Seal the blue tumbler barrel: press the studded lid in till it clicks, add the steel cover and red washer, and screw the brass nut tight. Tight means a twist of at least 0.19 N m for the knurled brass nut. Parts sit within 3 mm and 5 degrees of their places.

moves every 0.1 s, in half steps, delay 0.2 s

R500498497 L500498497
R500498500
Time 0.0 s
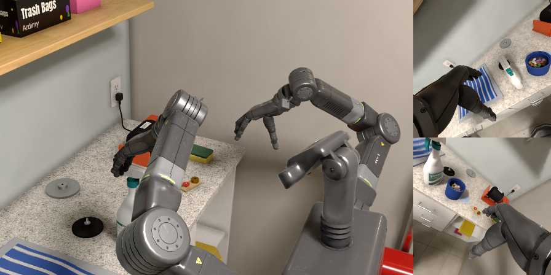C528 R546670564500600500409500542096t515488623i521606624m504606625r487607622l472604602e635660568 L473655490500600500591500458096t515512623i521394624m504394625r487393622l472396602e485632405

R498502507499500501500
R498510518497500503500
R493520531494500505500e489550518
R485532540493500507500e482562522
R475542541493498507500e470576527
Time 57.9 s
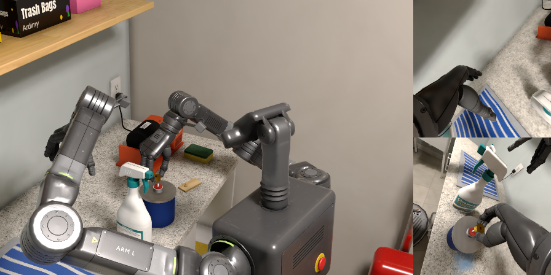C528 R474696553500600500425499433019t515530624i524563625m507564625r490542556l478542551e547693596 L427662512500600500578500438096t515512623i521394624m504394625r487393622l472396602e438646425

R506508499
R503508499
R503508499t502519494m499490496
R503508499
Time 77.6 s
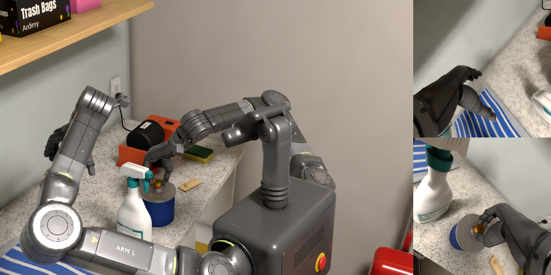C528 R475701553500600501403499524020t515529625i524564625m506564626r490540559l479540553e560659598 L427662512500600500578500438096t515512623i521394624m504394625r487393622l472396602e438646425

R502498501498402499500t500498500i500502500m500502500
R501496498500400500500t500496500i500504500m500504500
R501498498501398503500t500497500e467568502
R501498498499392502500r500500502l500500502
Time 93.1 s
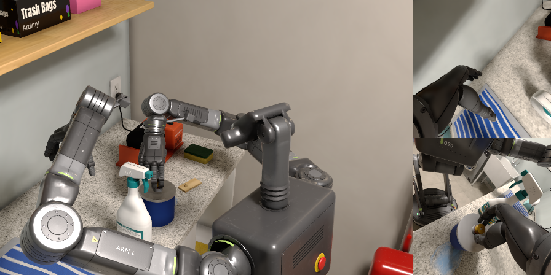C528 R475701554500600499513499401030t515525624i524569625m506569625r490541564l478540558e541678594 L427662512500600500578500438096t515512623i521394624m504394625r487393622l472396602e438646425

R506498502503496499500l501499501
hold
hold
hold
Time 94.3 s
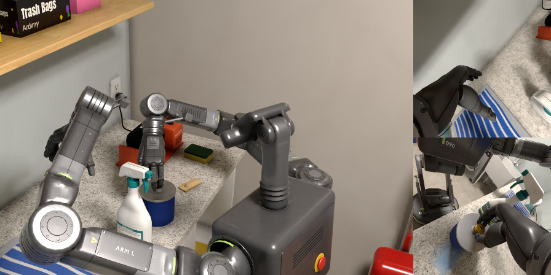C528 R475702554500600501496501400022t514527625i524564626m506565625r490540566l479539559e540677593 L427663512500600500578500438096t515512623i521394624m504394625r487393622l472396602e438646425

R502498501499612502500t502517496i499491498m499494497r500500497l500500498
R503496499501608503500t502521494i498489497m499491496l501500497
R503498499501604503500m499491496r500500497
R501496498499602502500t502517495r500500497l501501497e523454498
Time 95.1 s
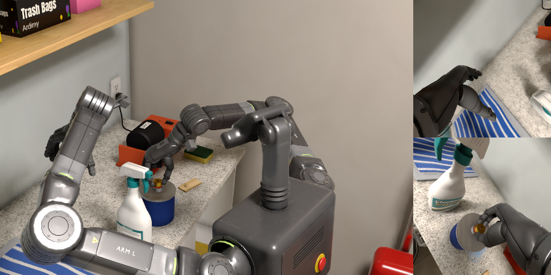C528 R475702554501600500400501490019t514530624i524564626m506564625r491540561l479540555e563666601 L428663512500600500578500438096t515512623i521394624m504394625r487393622l472396602e438647425

R501496498500476500500t500499500i500501500m500501500e511506505
R503498499500432500500t500499500i500502500m500502500
R503498499500410500500t500499500i500503500m500502500
R503498499500402500500t500498500i500503500m500503500
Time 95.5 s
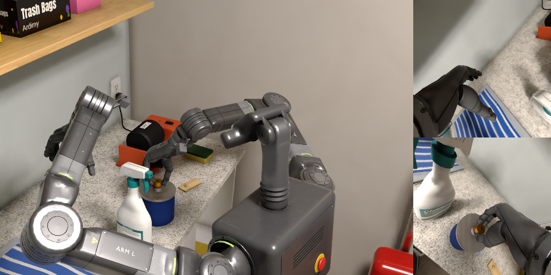C528 R475701554500600500401500511022t514528625i524564626m506565626r491540561l479539555e561662599 L427662512500600500578500438096t515512623i521394624m504394625r487393622l472396602e438647425

R500498500500398500500t500496499i500504499m500504499
R500500500500396500500i500503500m500502500r500500501l500500501
R501500498499392502500i500502500m500501500r500500502l500500502
R503498499499388502500
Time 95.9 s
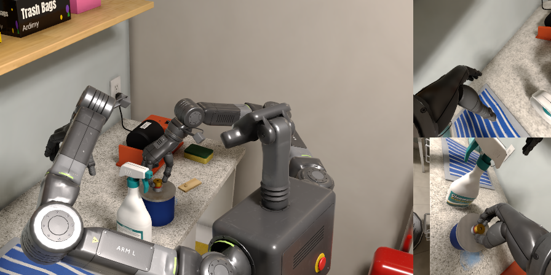C528 R475701554501600501417501445029t514525624i524568625m506569625r491540562l479539556e562670601 L428662512500600500578500438096t515512623i521394624m504394625r487393622l472396602e438647425

R503498499500384500500t501500501i500499500m500499500r499500504l500500503
R501498498500384500500t501504501i500494500m500495500
R502498497500384500500e405496448
R502498497500422500500t500506500i500494500m500495500
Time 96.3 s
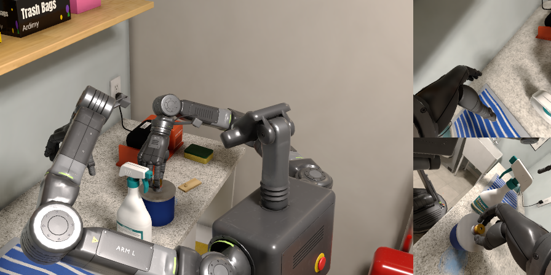C528 R475701554500600500481500402030t514524624i524569626m506569625r490540565l479539559e549678598 L427662512500600500578500438096t515512623i521394624m504394625r487393622l472396602e438646425

R503498499503482499500t500501500i500494500m500495500
R504498501503544499500i500494500m500495500
R504498501502588501500i499499499m500494499e572500540
R503500502502610501500t502510498i499497499m500498499r500500499
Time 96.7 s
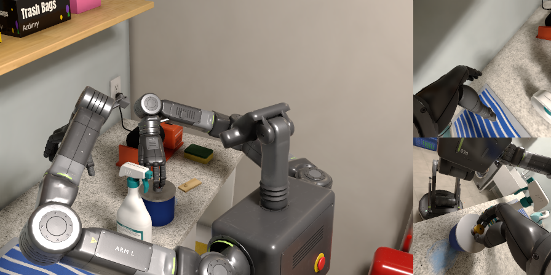C528 R475701554500600500519500402022t515526625i524562626m506562626r490540566l479539560e537677591 L427663512500600500578500438096t515512623i521394624m504394625r487393622l472396602e438646425

R503498502502616501500t503518496i498494498m500495497r500500497l500500498
R503498502500614500500t503523493i498489497m500491495l501500497e587474529
R502498501499610502500i498489496m500489495r500500497
R503498499499606502500r500500497l501501497
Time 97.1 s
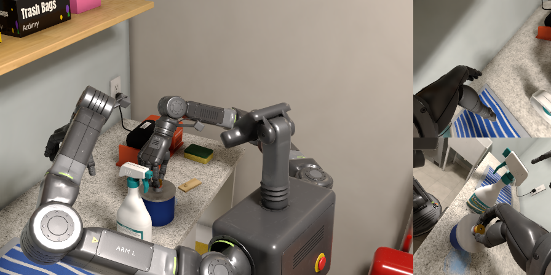C528 R475702554501600501447501415019t514528625i524562626m506563626r490540565l478539558e552677599 L428662512500600500578500438096t515512623i521394624m504394625r487393622l472396602e438646425

R503498499501604503500r500500497
R503498499502604501500m499488495r500500497l500500498
R503498499502604501500r500501497l500500498
R501498498502598501500t503516495i499491497m499490496r500500498e466452482
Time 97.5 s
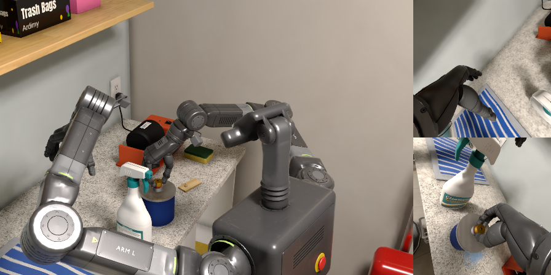C528 R475702554500600500403500474018t514529624i524562626m507563626r490540561l479540555e563669601 L427662512500600500578500438096t515512623i521394624m504394625r487393622l472396602e438646425

R501496498502554501500t501506499i499496499m500496499r500500501l500501500
R503496499502498501500t500499500i500501500m501500500l500500501
R504498501500446500500i500502500m501502500
R504498501500416500500t500499500i500502500m500502500
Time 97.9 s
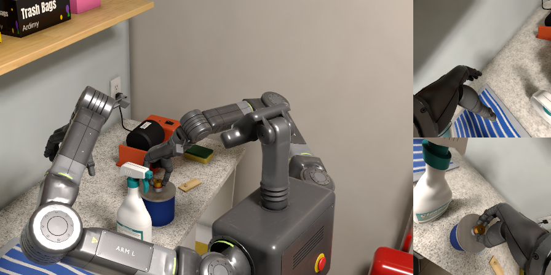C528 R475702554500600500403500524020t513528625i524562626m506563626r490540560l478541554e560661599 L427663512500600500578500438096t515512623i521394624m504394625r487393622l472396602e438647425

R503498499500402500500t500498500i500502500m500502500e518536512
R501498498500400500500t500495500i499505500m500505500r500500501l501500501e491548506
R500498500500398500500t501496499i499506499m500505499r500500502l501499502e470560502
R500500500500390500500t501499500i500504500m500503500r500501503l501499503
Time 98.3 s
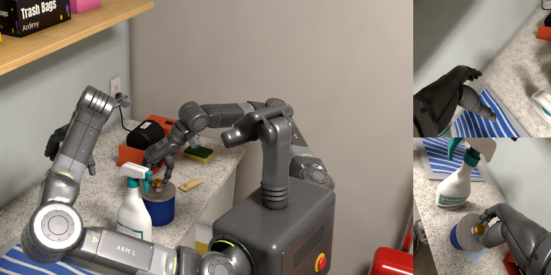C528 R475701554501600500406501467025t514526625i524565626m506566626r490540561l478540555e564667601 L428662512500600500578500438096t515512623i521394624m504394625r487393622l472396602e438646425

R502498501499386502500i500501500m500500499r500501503l500499503
R501498498499382502500r500500502
R502498497500384500500r500500502l500500502e415500462
R502498497502382501500
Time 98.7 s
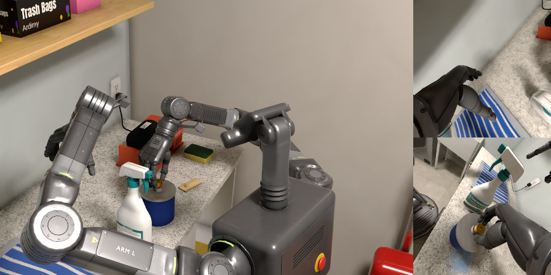C528 R475702554500600500455500410031t515524625i524570626m506570625r490541564l479539558e554677600 L427662512500600500578500438096t515512623i521394624m504394625r487393622l472396602e438646425

R503496499502400501500
R501498498500442500500r500500501
R503498499e482492488
Re503492499
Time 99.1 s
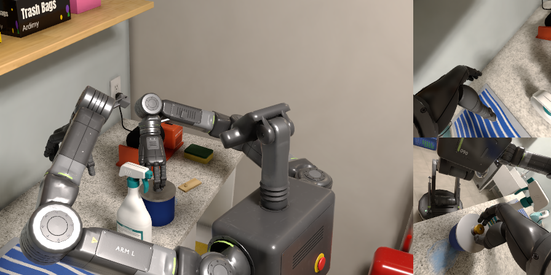C528 R475701554500600499527499404031t515524625i524570626m507569625r490541566l479539559e537678591 L427662512500600500578500438096t515512623i521394624m504394625r487393622l472396602e438646425

hold
hold
hold
hold
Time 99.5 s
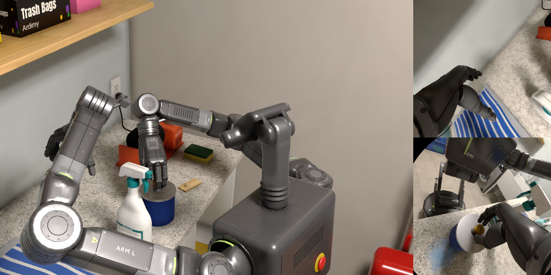C528 R475701554500600499531499405031t515524625i524570626m507569625r490540566l479539559e535676590 L428662512500600500578500438096t515512623i521394624m504394625r487393622l472396602e438646425

Li499500500m500504500
Li498500500m500524497r500516501l500505502
Li496500500m501550480r500544493l502529507
Li495500500m502554456r502562465l506558491
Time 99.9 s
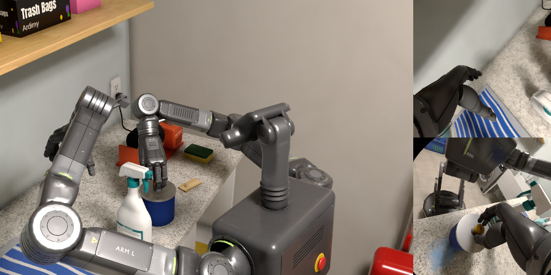C528 R475701554500600500531500405031t515524625i524570626m507569625r490540566l479539559e535676590 L427663512500600500578500438096t515512623i521394624m504397625r487394622l472396602e438646425

Lm502533457r503547448l507558463
Lm501512474r502519458l505532455
Lr501503481l501507467
Lm500501495r500500497l500500490
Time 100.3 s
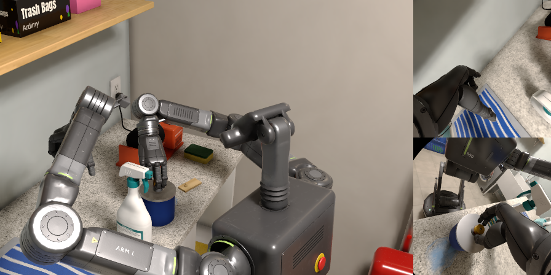C528 R475701554500600500530500405031t515524625i524570626m507569625r490540566l479539559e535676590 L427662512500600500578500438072t515512623i515396624m506455581r490460579l479461582e438646425

Rt500503500i500498500m500499501 Lt500499501i500502501r500500496l500499495
R503498502t500506500i500494500m500496501 L503498502501502498500t500493501i500507501m500500497r500500496
R503498502500502500500t500506500m500495500 L506500506503504495500t500489501i500512501
R503498502500514500500t500503500i500494500m500494500 L506504513507506490500t500486501i500512500
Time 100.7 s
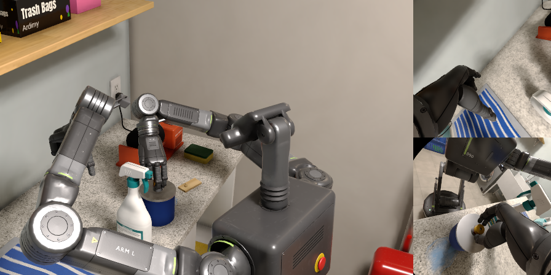C528 R475701554500600500530500405028t515526625i524568626m507569625r490540566l479539559e535676590 L427662512500600500578500438070t515512623i515398625m506456575r490460568l479461561e438646425

R503498499500532500500t501500500m500494500 L505508518511508483500i500511500
R503500499502562501500t501504499i500498499m500499499 L505512525514512478500i500511500
R502500501502592501500t502512497i499495498m499496497r500500498l500500499e578500542 L504516529517516475500t500497498i500511500
R503498502500612500500t502520494i499492497m499493496r500500497l501500497 L507522533517518471500t500492500i500511500
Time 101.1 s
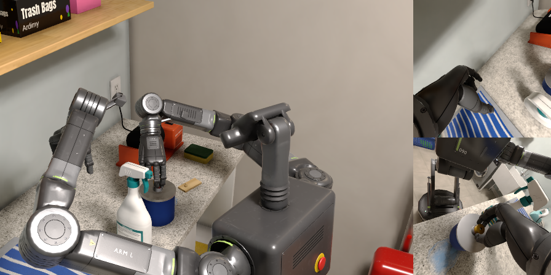C528 R475701554500600500515500401022t514527625i524563626m507564626r490540566l479539559e537677591 L428664515509599505575497434047t515496625i515413626m506456574r490460566l478461559e437649425

R503498502499616502500t503522493i498490497m499491496 L507524533517516471500t500489500i500512500
R503498499499612502500i498489497r500500497l501501497e582476525 L506524531518516473500t500489500i500512500
R503498499501610503500r500500497 L506524531518516473500t500490500i500513500
R501496498501606503500r500500497l500500498 L507526529518514473500t500490500i500506500
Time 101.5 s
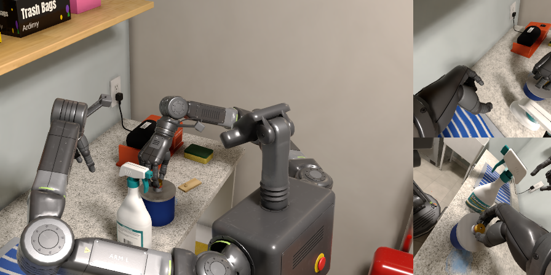C528 R475702554501600500443501418019t514531624i524564625m506564625r490540563l479539557e553676599 L430669522530594515565491425031t515488625i515428626m506456574r490460566l478461559e434656426

R501498498499602502500t502519494r500500497l500500498 L507528529517514475500t500490500i500506500
R500498500500602500500 L509530530517514475500t500489500
R500498500500604500500r500501497l500501498 L512530532515514474500t500497499i500503499
R500496500500592500500t501514496i499492498m500494498r500500498l500500499e469452482 L515532532516514472500t500493498i501508497m500500499r500500499l501500499
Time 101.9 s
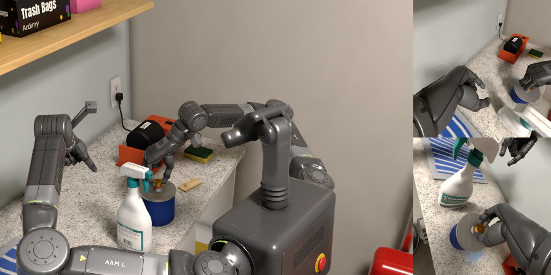C528 R475702554500600500402500478018t515530624i524564626m506564625r490540560l479540554e564669601 L432674529548585521555489417014t515476625i516438626m506456574r490460566l478461559e431664427

R500496500499544502500t500504499i500498499m500498499r500500501l500500501 L518534534519516472500t500496500i500500499m501500500l501500500
R502498501500488500500t500499500i500501500m500501500 L522538536519516472500t500497501i500498501m500500501
R502498501500438500500i500502500m500502500 L526538537518516473500t499498501m500500501e496546521
R503498499500412500500t500499500i500502500m500502500 L529534536517514475500t500496499i500504499m500500499e497546527
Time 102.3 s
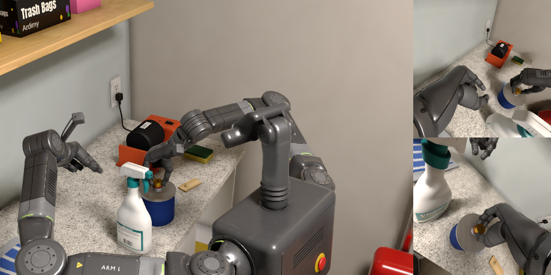C528 R475702554500600500403500523020t514529625i524563625m506564625r491540559l479540553e560661599 L435681536566571524543490410005t515469624i516442624m507456574r490460566l479461559e429673431

R503498499499402502500t500499500i500503500m500503500 L531534533516514477500t500498500i499500500m500500499e499550526
R503498499499398502500t500496500i499505500m500504500r500500501l500499501e487552506 L533536529516514477500
R502496501500396500500r500500502l500500502 L534536528513512477500m500500501
R501498498500394500500i500502500l500500503 L535534523512512479500i500499500
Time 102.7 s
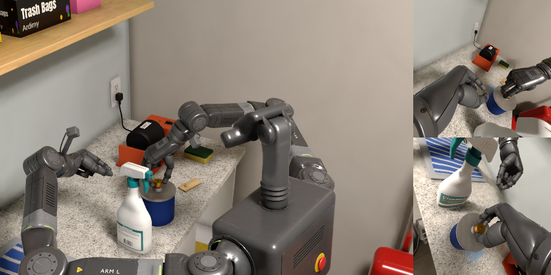C528 R475702554500600500407500464025t515527625i524567626m506567625r490540560l478540554e564667601 L442688543580555523532494405003t515466624i516442625m506456574r490460566l479461559e429683436

R501498498499390502500r500500502 L534530521512510482500
R502500497500386500500r500500502 L529528514510508485500
R502498497500384500500t500506500i500494500m501496501r500500504l501499503e407506460 L524522511508506488500
R501498498500384500500 L517514507504504493500
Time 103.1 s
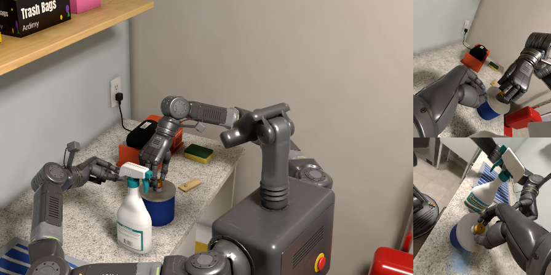C528 R475702555500600500449500414031t515524625i524570626m506570625r491540562l478540557e554676600 L448694547588542521524498403004t515466625i516440625m506456575r490460566l479461559e430694440

R501498498500412500500t500506500i499494500m500495500 L511508502502502497500
R501498498502468501500t500502500i500494500m500494500 L504502501
R503498499502532501500t500501499i500498499m500494499
R504498501503580499500t500503499i500497499m500499499e567498537 L504496501
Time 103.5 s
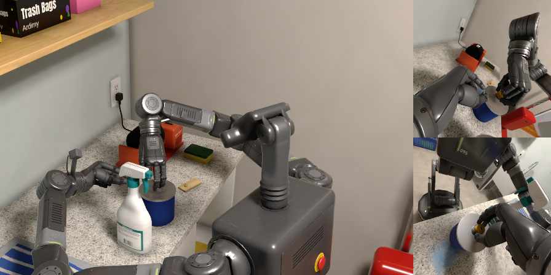C528 R475702554500600499524499403022t515527625i524564626m506565626r491540566l479539560e537677591 L451698549591536519521500402004t515466625i516440625m506456575r490460566l479461559e431699442

R503500502503606499500t501511497i499495498m500497498r500500499l500500499
R503498502502614501500t503519495i498492498m500493497r500500497l500500497
R502498501499616502500t503522493i498489497m499489495e585480530
R502498501499612502500r499500497l501500497
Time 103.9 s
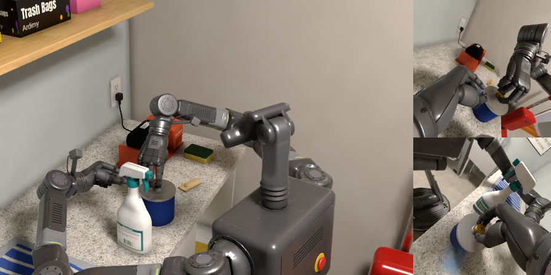C528 R475702554500600501479501402021t514528624i524563625m506564626r491540566l479539560e547677597 L451698549591536519521500402004t515466625i516440625m506456575r490460566l479461559e431699442

R501498498501608503500r499500497l501501497
R501498498502604501500m500489496
R501498498500602500500r500500497l500500498e513450494
R502498501500602500500t504520494r500501497l500500498
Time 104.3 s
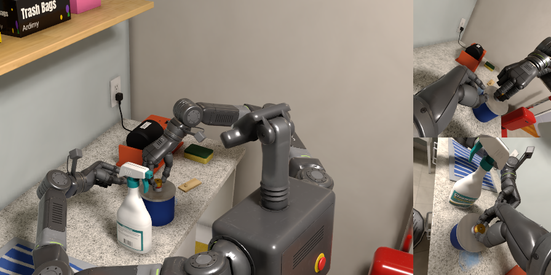C528 R475702554500600500411501454018t514530624i524562626m506564625r490540561l479540555e562672601 L451698549591536519521500402004t515466625i516440625m506456575r490460566l479461559e431699442

R502498501500604500500t503518495i498490497m500490496r500500498
R501498498501566503500t501508498i499495499m500495498r500501500
R501498498501508503500t499500500i499500500m499500500r500500502l500500501
R503498499500454500500t500499500i500502500m500501500
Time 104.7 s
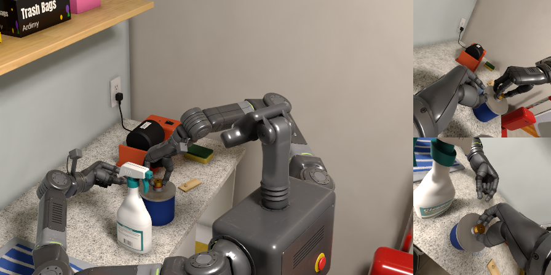C528 R475702554501600500403501522018t514530624i525562626m506564625r490541558l479540553e561662599 L451698549591536519521500402004t515466625i516440625m506456575r490460566l479461559e431699443

R503498499498420499500i500502500m500502500
R503498499498404499500t500499500i500502500m500503500e517536511
R503498499500400500500t500497500i500503500m500504500e497548508
R501496498501398503500t500496500i500506500m500504500r500500502l501500502e470562502
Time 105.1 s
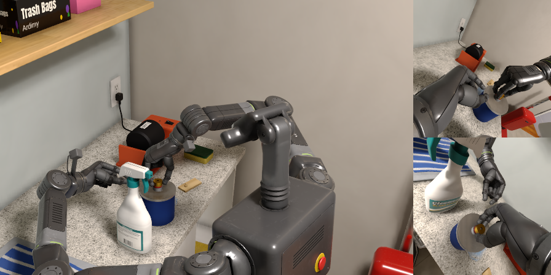C528 R475702554501600500401501487023t514528625i525565626m506566626r490541560l478540554e563665600 L451698550591536519521500402004t515466625i516440625m506456575r490460566l479461559e431699443

R501498498499392502500i500504500m500502500r500500503l501499504
R500500500500386500500t501499500r500501503
R501498498500382500500r500500502l500500502
R502498497500382500500r500500502l500500502e412500463
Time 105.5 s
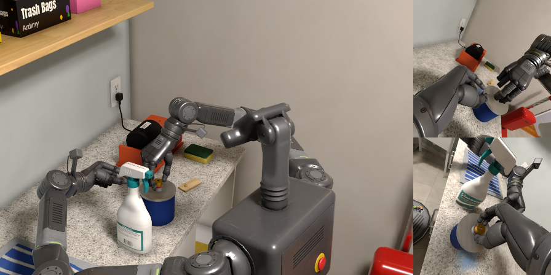C528 R475702554500600500427500431031t514524625i524570626m506570626r490541562l479539556e559676601 L451698549591536519521500402004t515466625i516440625m506456575r490460566l479461559e431699443

R501498498502384501500
R501496498501394503500r500500502e412484451
R502498497500432500500
hold
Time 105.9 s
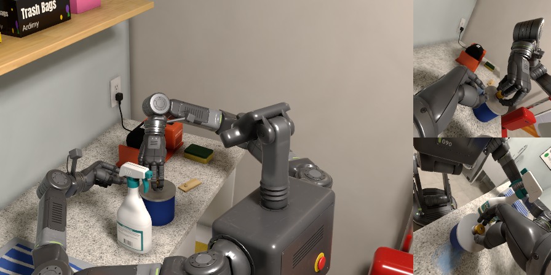C528 R475702554500600500511500401031t515524625i524570626m506570626r490541565l479539559e542678594 L451697549591536519521500402004t515466625i516440625m506456575r490460566l479461559e431699442

hold
hold
hold
R502498501500500500500
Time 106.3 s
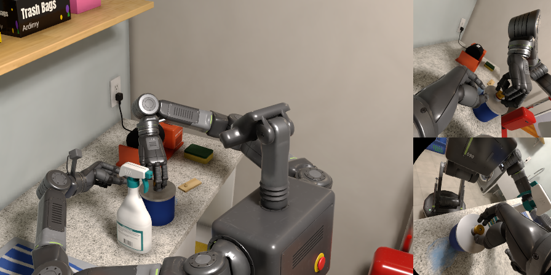C528 R475702554500600500531500405031t515524625i524570626m506570626r490541566l479539560e535677590 L451698549591536519521500402004t515466625i516440625m506456575r490460566l479461559e431699442

hold
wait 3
L504498501
hold
hold
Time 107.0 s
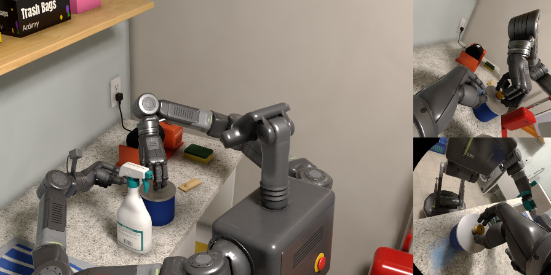C528 R475702554500600500531500405031t515524625i524570626m506570626r490541566l479539560e535677590 L451698549591536519521500402004t515466625i516440625m506456575r490460566l479461559e431699442

hold
R501498498t500504500i499494500m500496500
R500498500500504500500t500506500i499493500m500494500
R500498500500518500500i499492500
R503498499500536500500t500500499i500493500m500494500
R503500499502568501500i500498499m500494500
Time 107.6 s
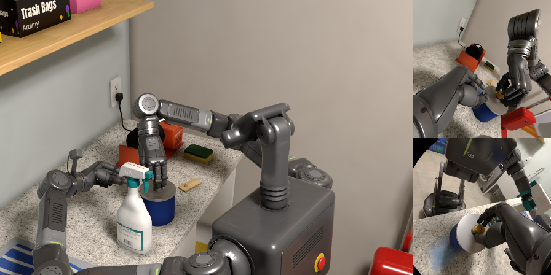C528 R475702554500600500530500405026t515526625i524567626m506568626r490541566l479539560e535677590 L452698550591536519521500402004t515466625i516440625m506456575r490460566l479461559e431699443

R503500499502598501500m500494500e584498544
R502498501501614503500t501510498i499493498m500498498r500500499l500500499
R503498502499616502500t502518496i498489497m500495496r500500497l500500498
R503498502499612502500t503523494i498486496m500491495l501500497e580474524
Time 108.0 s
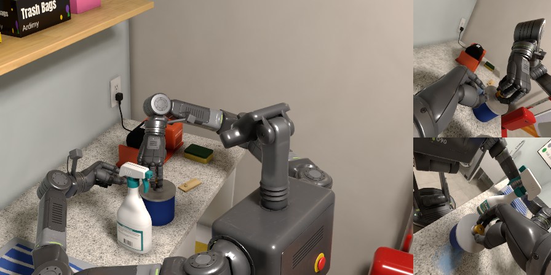C528 R475702554500600501486501401022t514526624i524563626m506562626r490541566l479539560e545677596 L452698549591536519521500402004t515466625i516440625m506456575r490460566l479461559e431699442

R503498499499608502500r500500497
R501498498500604500500t504520494r500500497l501501497
R501498498500602500500
R501498498502602501500r500500497l500500498
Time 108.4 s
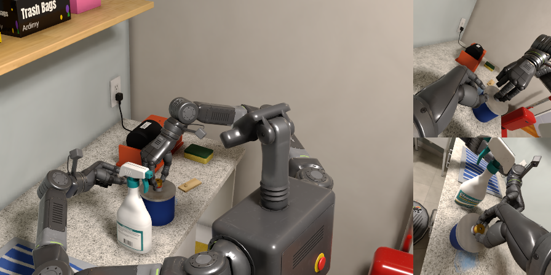C528 R475702555501600500419501441018t514529624i525562626m506563625r490541563l479539557e561672601 L452698550591536519521500402004t515466625i516440625m506456575r490460566l479461559e431699443

R502498497502602501500l500500498
R502498497502584501500t503512497i498492498m500494498e471458483
R501496498502532501500t500502500i500499500m500499500r500500501l500500501
R501498498502476501500t500499500i500501500m500501500
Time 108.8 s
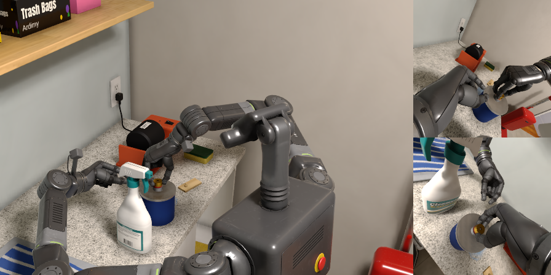C528 R475702555501600500400501508018t513529624i525562626m506563625r490541560l479539554e562663600 L452698550591536519521500402004t515466625i516440625m506456575r490460566l479461559e431699443

R503498499500432500500t500499500i500501500m500501500
R503498499500410500500t500499500i500502500m500502500
R502498501500400500500t500498500i500503500m500502500
R500498500500398500500t501495500i500508499m500506499r500500502l501500501
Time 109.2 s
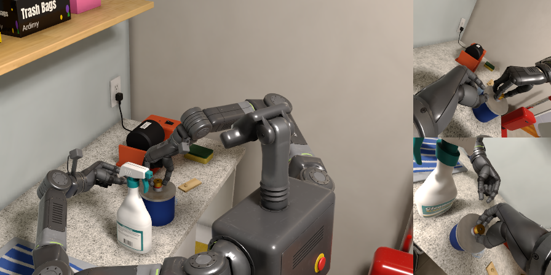C528 R475702554500600500401500511022t513527624i525563626m506564626r490541560l479539555e563664600 L452698549591536519521500402004t515466625i516440625m506456575r490460566l479461559e431699443

R501498498502396501500t501496500i499506499m500505499l500500502
R501498498502392501500t501499500m500503500r500500503
R501498498500390500500i499500500l500500502
R501498498500384500500r500500502
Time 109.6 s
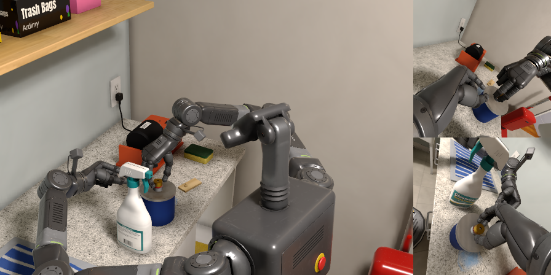C528 R475702555501600500423501437032t514523624i525570626m506569625r491541562l479539556e560673601 L452698550591536519521500402004t515466625i516440625m506456575r490460566l479461559e431699443

R502500497500382500500r500500502l500500502e403508457
R502498497500384500500
R503498499500412500500
R503498499500456500500
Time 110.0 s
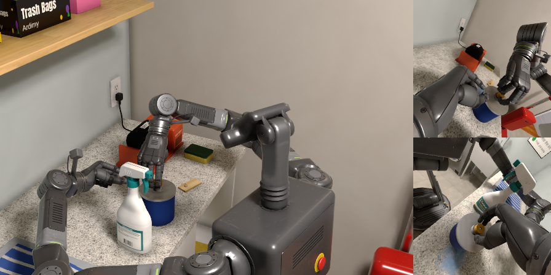C528 R475702555500600500491500400032t514523624i524570626m506570626r491540565l479539558e544678595 L452698550591536519521500402004t515466625i516440625m506456575r490460566l479461559e431699443

hold
hold
hold
hold
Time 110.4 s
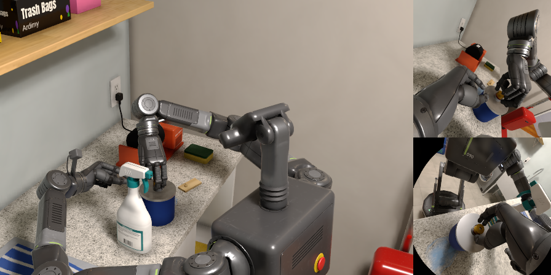C528 R475702554500600499531499405032t514524624i524570626m506570626r491541565l478539559e535678590 L451698549591536519521500402004t515466625i516440625m506456575r490460566l479461559e431699442

L503498499
L509500501
L519504503
L534510506
L545516508
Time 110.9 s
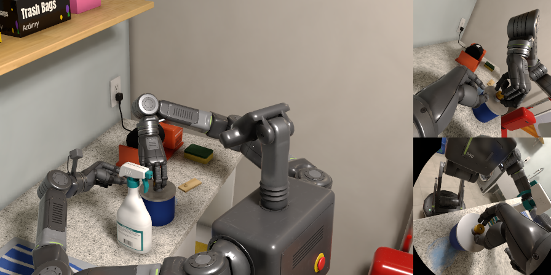C528 R475702554500600499530499405032t514524624i524570626m506570626r491541565l478539559e535677590 L452698550591536519521500402004t515466625i516440625m506456575r490460566l479461559e431699442

L547518509e502506501
L542518509
L530516506
L519520503
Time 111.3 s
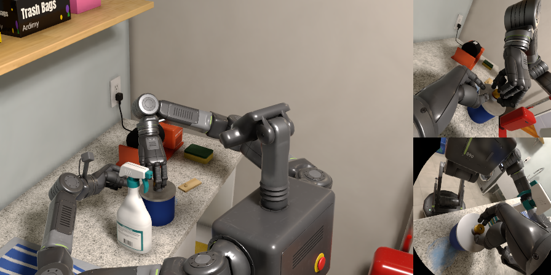C528 R475702554500600500530500405032t514524624i524570626m506570626r491541565l478539559e535677590 L460701551591536519521500402004t515466625i516440625m506456575r490460566l479461559e431701442

L509518501
L504516501
L503510499
L501506498
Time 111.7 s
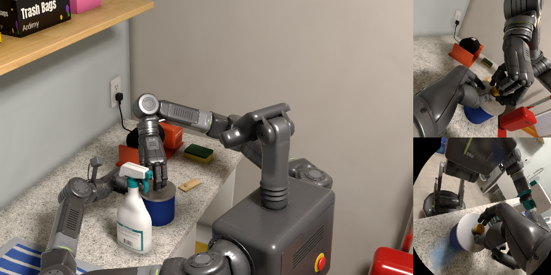C528 R475702555500600500530500405032t514524624i524570626m506570626r491541565l478539559e535677590 L464705552591536519521500402004t515466625i516440625m506456575r490460566l479461559e432703443

L501502498
hold
hold
Lt498501499
